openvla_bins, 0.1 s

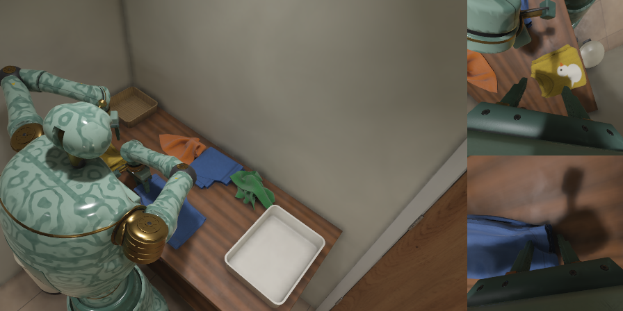R -386 135 1473, 2 73 68, -75 -44 49, 47. L -501 -71 1375, -9 65 75, -97 9 -20, 70. Base. Camera 1249, 10 -65 -75

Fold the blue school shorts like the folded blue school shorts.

128 128 129 128 128 128 91 128 128 128 128 128 128 161 128 128 128
